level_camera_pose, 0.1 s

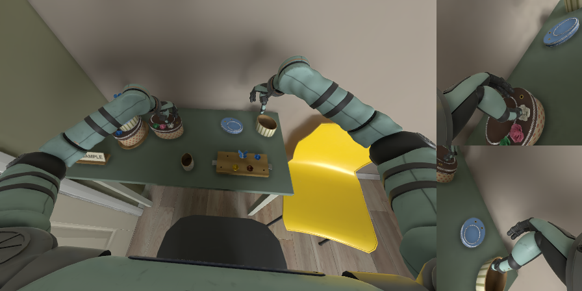R 150 397 448, 0 100 1, -36 -1 93, 60, tips 13 3 105, 18 75 105, 3 76 105. L -208 471 447, 0 100 -1, -34 0 -94, 32, tips 12 -17 104, 20 -62 105, 5 -61 105. Base. Head 4 51. Camera 570, -1 84 55, 100 1 0
R538599362500600501464499593060t500500500i500500500m500500500 L448618362500600499466500406032t500500500i500500500m500500500 B500500500 E500500

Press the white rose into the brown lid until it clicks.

R538599363500600501464500593061t501500500 L448620362500600500466500406032i500501500
